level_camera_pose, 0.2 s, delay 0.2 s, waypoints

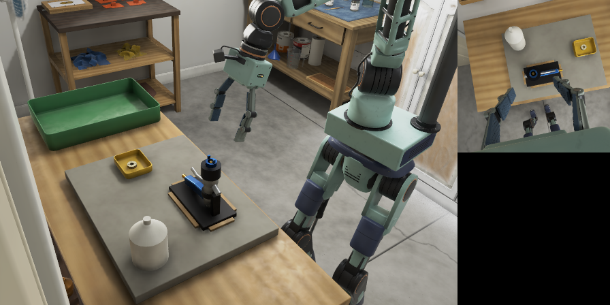R 21 553 900, -27 95 -15, -60 -4 80, 95. Base. Camera 1698, 3 58 82, 100 -4 0
R505638475473595485440496580095 B500500500

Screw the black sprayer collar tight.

done
